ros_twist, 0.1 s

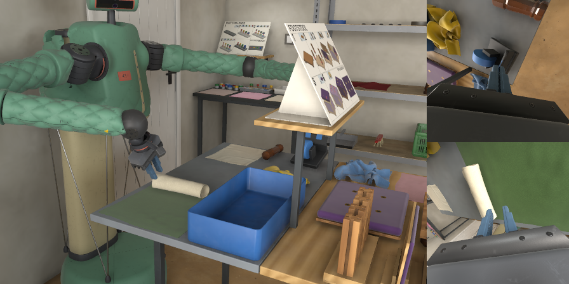R 574 -408 911, 2 50 -87, -3 -87 -50, 22. L 874 297 964, 0 -36 -93, 0 93 -36, 2. Base. Camera 1311 -1423 1385, -44 85 -28, 88 47 2

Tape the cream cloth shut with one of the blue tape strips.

right_twist: {linear: {x: 0.000, y: 0.000, z: 0.000}, angular: {x: 0.00, y: 0.00, z: 0.00}}
right_gripper: {position: 0.022}
left_twist: {linear: {x: 0.005, y: -0.007, z: -0.027}, angular: {x: 0.09, y: -0.02, z: 0.00}}
left_gripper: {position: 0.003}
cmd_vel: {linear: {x: 0.000, y: 0.000}, angular: {z: 0.00}}
